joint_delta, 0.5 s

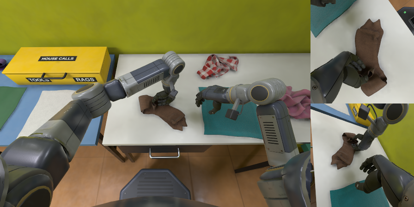R joints 80 36 -75 117 59 -87 -25, 402 -212 888, 0 0 -100, 70 71 0, 40, tips 15 19 125, 21 75 125, 4 74 125, -13 75 122, -28 77 109. L joints -7 63 -68 56 53 -95 -30, 477 -11 817, -3 67 -74, -4 74 67, 23, tips 15 -28 124, 21 -65 125, 4 -66 125, -13 -66 122, -28 -68 109. Torso joints 557. Base. Head 0 58. Camera 102 -1 1404, 53 0 -85, 0 -100 0

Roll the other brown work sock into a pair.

R502499499499499501498500t500500500i500500500m500501500r500500500l500500500 L594494549631554510490499t500500500i500500500m500501500r500500500l500500500 T501 B500500500 E500500
